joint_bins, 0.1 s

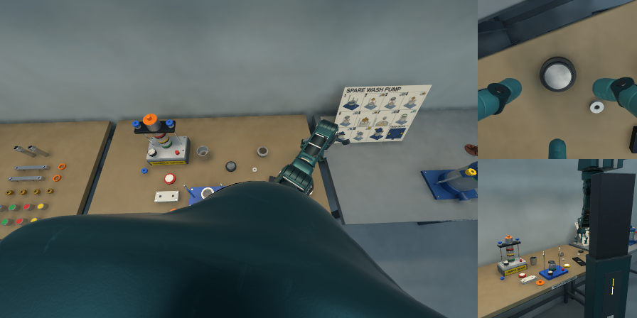R joints 20 36 54 -8 -51 -167, 602 -207 111, 0 0 -100, -86 51 0, 76, tips 0 -46 153, 40 23 153, -40 23 153. Torso joints 794. Base. Camera 89 19 868, 43 13 -89, 29 -96 0

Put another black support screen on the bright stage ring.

128 127 132 128 125 127 131 128 128 128 128 128 128 128 128 128 122 128 128 128
